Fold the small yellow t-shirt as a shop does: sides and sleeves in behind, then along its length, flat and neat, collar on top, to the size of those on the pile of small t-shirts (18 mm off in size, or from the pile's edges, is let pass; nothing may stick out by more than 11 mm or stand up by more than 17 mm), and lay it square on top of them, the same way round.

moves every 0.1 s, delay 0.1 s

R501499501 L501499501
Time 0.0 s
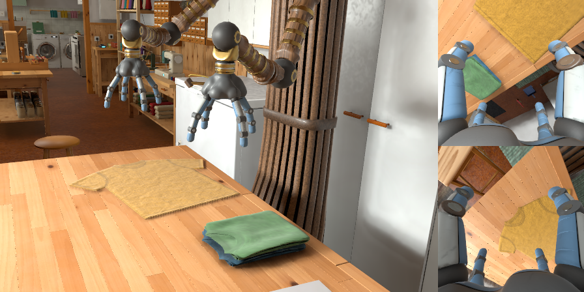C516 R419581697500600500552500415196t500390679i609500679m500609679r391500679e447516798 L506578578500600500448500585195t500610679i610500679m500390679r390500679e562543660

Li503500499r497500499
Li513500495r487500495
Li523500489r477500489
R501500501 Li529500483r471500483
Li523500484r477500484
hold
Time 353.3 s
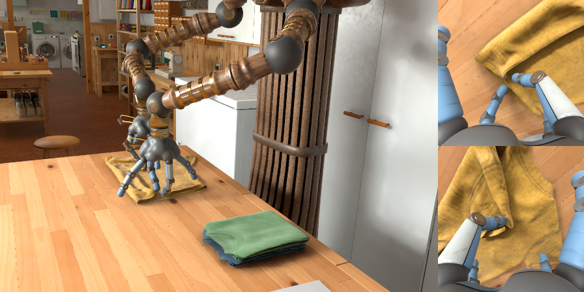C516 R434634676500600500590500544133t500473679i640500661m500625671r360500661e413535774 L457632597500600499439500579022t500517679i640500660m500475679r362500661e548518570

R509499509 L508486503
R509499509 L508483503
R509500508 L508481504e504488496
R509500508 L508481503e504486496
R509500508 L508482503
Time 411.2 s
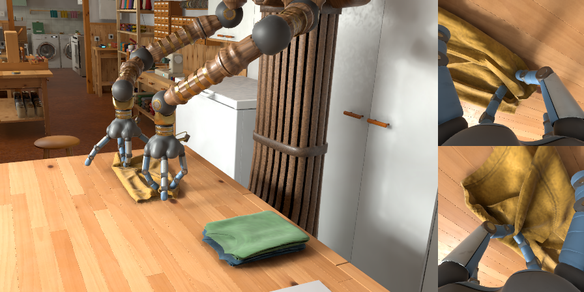C516 R414634664499600500543501410000t500499673i640500661m500518676r360500661e418545767 L459634607500600500600500510035t500527679i640500660m500472679r362500661e539505571

hold
Rm500488494
hold
Lt500490499m500506500
Lt500489499m500512495
Lt500488498m500513494
Lt500485494m500513493
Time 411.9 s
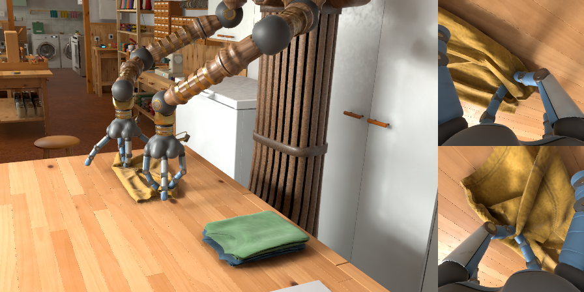C516 R414634664499600500543500410000t500501671i640500661m500520677r360500661e418545767 L459634607500600500600500510019t500518678i640500660m500480677r362500661e539505571

Lt500484493m500511495
Lt500484492m500510495
Lt500484492m500510495
Lt500483490
Lt500483489
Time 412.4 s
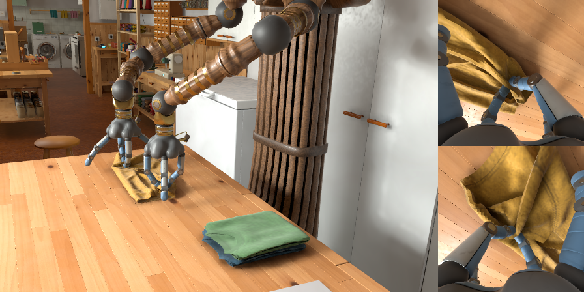C516 R414634664499600500543500410000t500501671i640500661m500520677r360500661e418545767 L459634607500600500600500510001t500506676i640500660m500486675r362500661e539505571

hold
Lm500511494
hold
hold
Lm500511494
hold
hold
hold
Lm500511494
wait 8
R501499502
R501497503 L501499501
R501495504 L502498501499499500500
R501493504 L503497502
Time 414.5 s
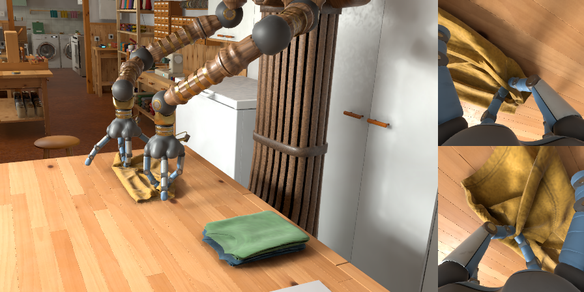C516 R414634665499600500543501410000t500501671i640500661m500520677r360500661e418544768 L459634607500600500599500510001t500505675i640500660m500484675r362500661e539505571

R502492505 L503496502500499500500m500511494
R503491506e497495503 L503496502500498500500
R504491507e497495504 L503496502500498500500
R504492507e498496504 L504496502
R505492506 L504495502500499500500
